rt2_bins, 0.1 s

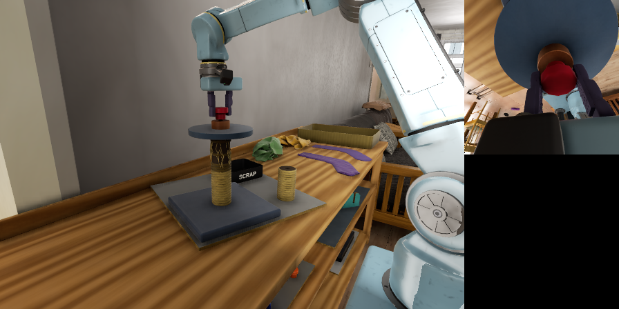R 565 -12 295, 0 0 -100, -31 -95 0, 38. Camera 127 489 361, 58 -77 -26, -80 -60 0

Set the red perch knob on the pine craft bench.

0 125 128 128 128 128 169 154
